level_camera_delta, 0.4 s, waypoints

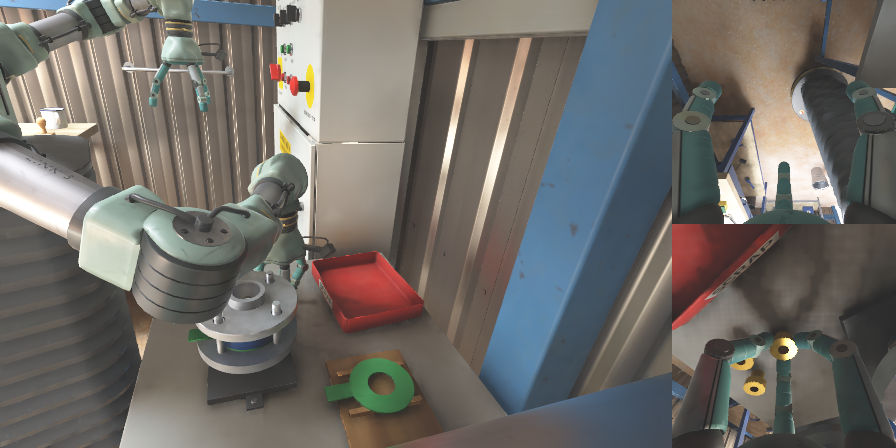R -84 435 574, 0 100 0, -69 0 -72, 25, tips 0 -22 145, 18 10 146, -18 9 146. L -372 133 954, 0 100 0, 71 0 -71, 142, tips 0 82 147, 71 -41 147, -71 -41 147. Base. Camera 462, 2 43 90, 100 -5 0

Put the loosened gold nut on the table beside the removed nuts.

R500501500500500500508t500495500i504503501m496503500 L500500500 B500500500
